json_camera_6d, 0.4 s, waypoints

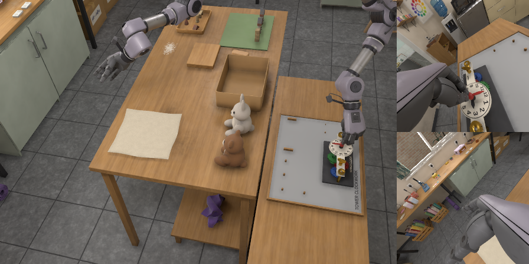R -392 -219 1516, -63 78 1, -38 -32 87, 96, tips 15 -12 123, 26 105 124, 5 106 125, -16 106 122, -40 102 103. L 587 34 1525, 6 67 74, -4 -74 67, 0, tips 15 -43 125, 21 -53 126, 5 -52 125, -12 -41 60, -27 -39 55. Base. Camera 1305, -6 -67 -74
{"right": {"position": [-0.392, -0.219, 1.516], "rotation": [-0.680, -0.538, -0.498, -0.381, -0.321, 0.867], "gripper": 0.096, "thumb": [0.015, -0.012, 0.123], "index": [0.026, 0.105, 0.124], "middle": [0.005, 0.106, 0.125], "ring": [-0.016, 0.106, 0.122], "little": [-0.040, 0.102, 0.103]}, "left": {"position": [0.587, 0.034, 1.525], "rotation": [-0.997, 0.074, 0.018, -0.043, -0.742, 0.669], "gripper": 0.000, "thumb": [0.015, -0.043, 0.125], "index": [0.021, -0.053, 0.126], "middle": [0.005, -0.052, 0.125], "ring": [-0.012, -0.041, 0.060], "little": [-0.027, -0.039, 0.055]}, "base": [0.000, 0.000, 0.000]}

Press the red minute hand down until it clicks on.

{"right": {"position": [-0.392, -0.219, 1.516], "rotation": [-0.680, -0.538, -0.498, -0.381, -0.321, 0.867], "gripper": 0.096, "thumb": [0.015, -0.012, 0.123], "index": [0.026, 0.105, 0.124], "middle": [0.005, 0.106, 0.125], "ring": [-0.016, 0.106, 0.122], "little": [-0.040, 0.102, 0.103]}, "left": {"position": [0.588, 0.040, 1.532], "rotation": [-0.997, 0.074, 0.018, -0.043, -0.742, 0.669], "gripper": 0.000, "thumb": [0.016, -0.049, 0.123], "index": [0.021, -0.050, 0.125], "middle": [0.005, -0.050, 0.124], "ring": [-0.011, -0.041, 0.061], "little": [-0.027, -0.038, 0.055]}, "base": [0.000, 0.000, 0.000]}
